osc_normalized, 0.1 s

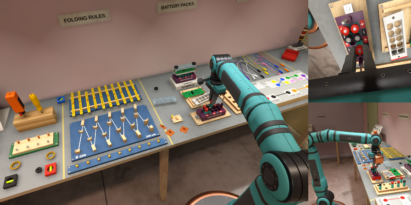R 427 -308 105, -1 0 -100, 91 -41 -1, 16. Camera 63 454 809, 54 -51 -67, -69 -72 -2

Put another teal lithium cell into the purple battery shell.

[0.000, 0.000, -0.046, 0.000, 0.000, 0.000, 0.84]
